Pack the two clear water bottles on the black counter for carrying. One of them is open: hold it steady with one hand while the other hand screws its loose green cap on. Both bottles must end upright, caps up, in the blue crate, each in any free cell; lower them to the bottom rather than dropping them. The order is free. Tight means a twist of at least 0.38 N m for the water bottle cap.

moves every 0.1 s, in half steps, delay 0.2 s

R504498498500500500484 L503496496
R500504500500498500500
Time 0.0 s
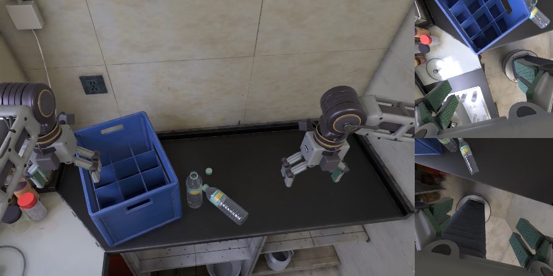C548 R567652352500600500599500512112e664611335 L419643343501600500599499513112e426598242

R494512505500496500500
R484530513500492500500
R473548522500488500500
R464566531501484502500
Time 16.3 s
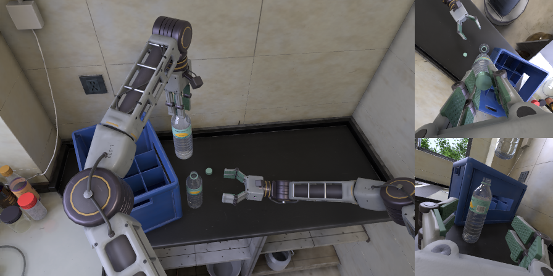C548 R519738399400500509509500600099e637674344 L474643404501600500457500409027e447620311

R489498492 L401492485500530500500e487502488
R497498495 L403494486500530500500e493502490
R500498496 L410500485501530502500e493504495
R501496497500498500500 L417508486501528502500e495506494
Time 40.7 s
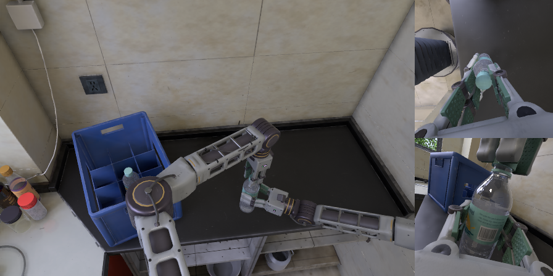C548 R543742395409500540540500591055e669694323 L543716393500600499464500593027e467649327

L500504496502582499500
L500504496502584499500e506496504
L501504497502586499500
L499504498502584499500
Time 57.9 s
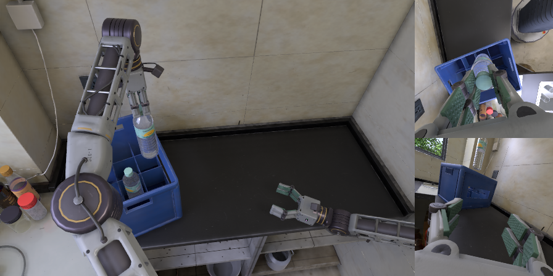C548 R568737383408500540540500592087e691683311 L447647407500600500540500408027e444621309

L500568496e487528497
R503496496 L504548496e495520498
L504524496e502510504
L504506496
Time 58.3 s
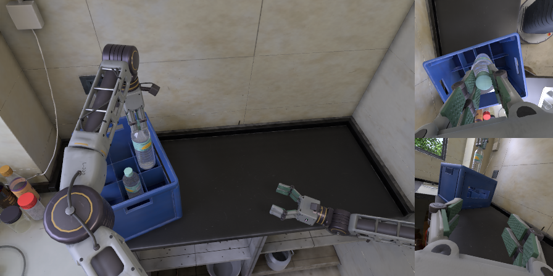C548 R568737383408500540540500592087e691683311 L445665407500600500543500410027e440628307

hold
hold
hold
hold
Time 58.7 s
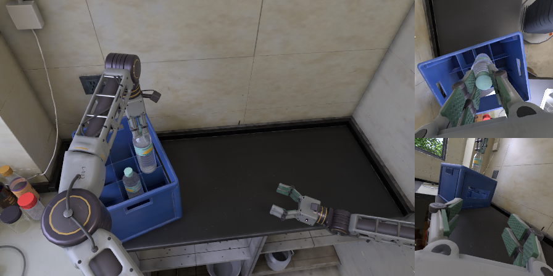C548 R568737383408500540540500592087e691683311 L445667407500600500543500410027e439628306

L504492498
hold
hold
hold
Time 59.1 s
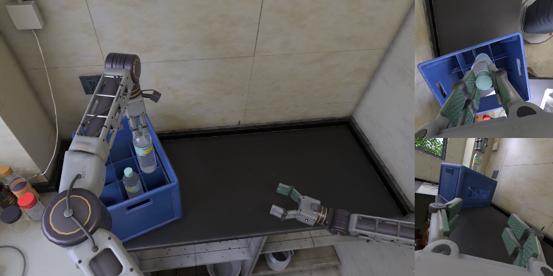C548 R568737383408500540540500592087e691683311 L445667407500600500543500410027e440628307

L504496496
L506498495
L509504495
R504498498 L512510496
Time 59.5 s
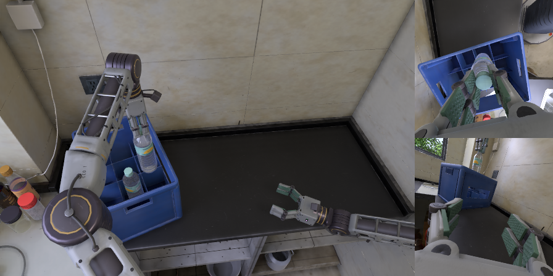C548 R568737383408500540540500592087e691683311 L446668407500600500543500410027e440628307

L513522495
L513534495
L512556496
L507578496
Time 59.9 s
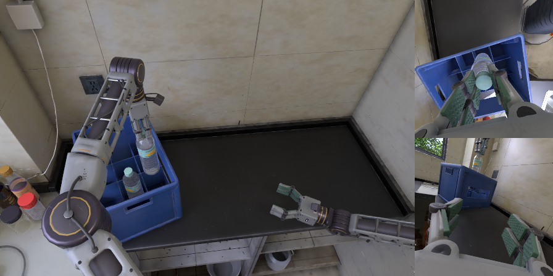C548 R569737383408500540540500592087e691683311 L448673407500600500543500410027e438631306

L503592496e498532501
L501594497
L501586497
R501496497 L503576496
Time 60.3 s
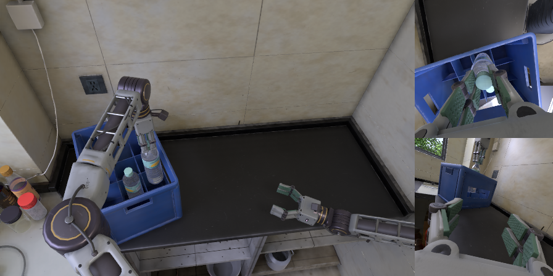C548 R569737383408500540540500592087e691683311 L449692407500600500543500410027e437638305

L503558496
L503544496
L503530496
L503524496
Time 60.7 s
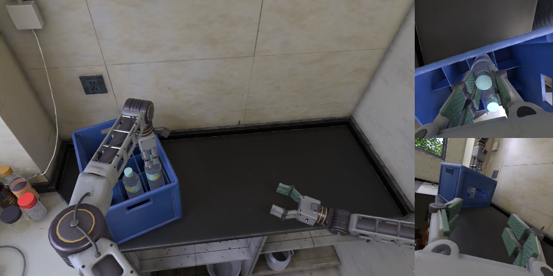C548 R569737383408500540540500592087e691683311 L449709407500600500543499410027e437645306

L501512497e510504511
L501508497502500499519e508500512
L503506496
hold
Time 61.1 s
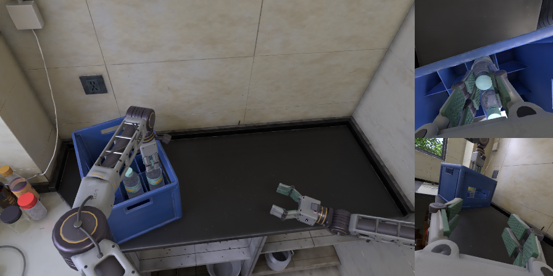C548 R569737383408500540540500592087e691683311 L449714407500600500543500410027e437646306

hold
hold
hold
hold
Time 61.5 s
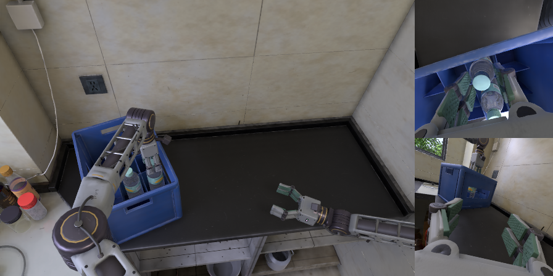C548 R569737383408500540540500592087e691683311 L449716407501600500543500410046e437646306

hold
hold
hold
hold
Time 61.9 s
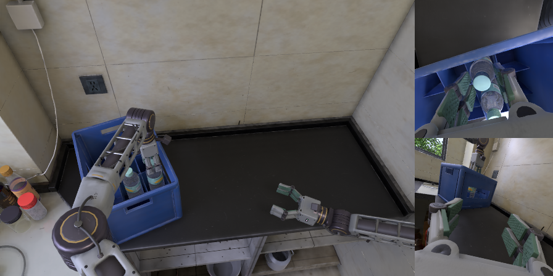C548 R569737383408500540540500592087e691683311 L449716407501600500543500410046e437646306

hold
hold
hold
hold
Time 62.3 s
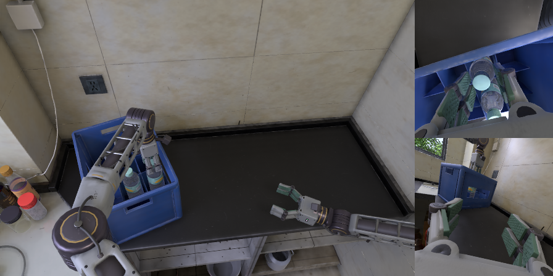C548 R569737383408500540540500592087e691683311 L449716407501600500543500410046e437646306

L501486497
L501472497
L501448497
L501428497
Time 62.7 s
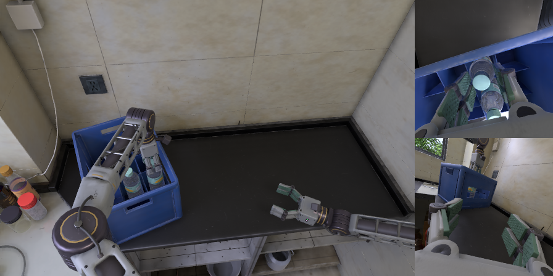C548 R569737383408500540540500592087e691683311 L449714407501600500543500410046e436645305

L500414496
L501408497500500500540
L501416497498500501540e514464511
L503424496498500501540
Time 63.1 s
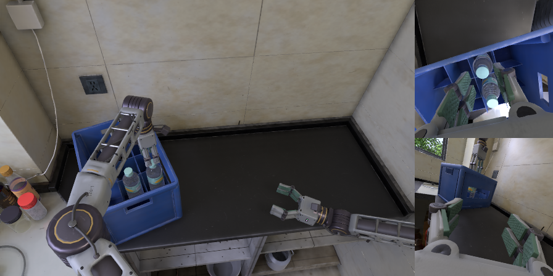C548 R569737383408500540540500592087e691683311 L449698407501600501543500410046e436640305

L503436496500500500532
L501450497
L501464497
L501478497
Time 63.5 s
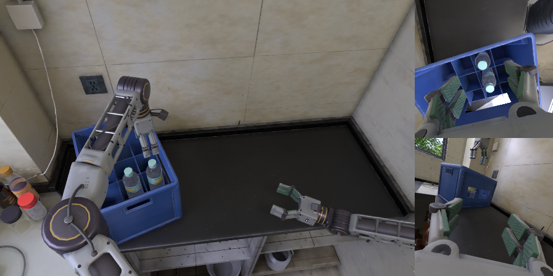C548 R569737383408500540540500592087e691683311 L449683407501600500543500410089e437634305

L501488497
hold
hold
hold
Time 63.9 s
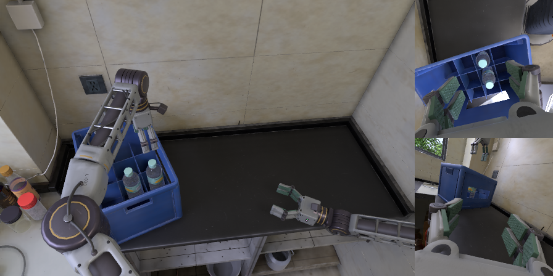C548 R569737383408500540540500592087e691683311 L449679407501600500543500410089e438633306

hold
hold
L501498497
hold
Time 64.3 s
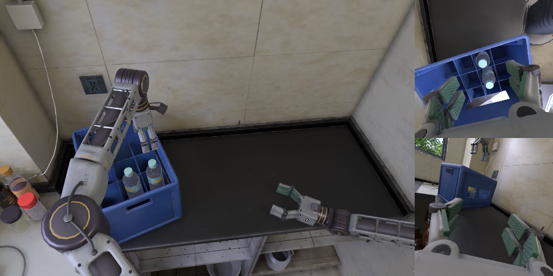C548 R569737383408500540540500592087e691683311 L449679407501600500543500410089e438633306

hold
hold
hold
hold
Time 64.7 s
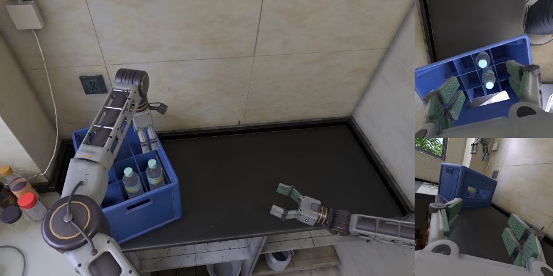C548 R569737383408500540540500592087e691683311 L449679407501600500543500410089e438633306

done
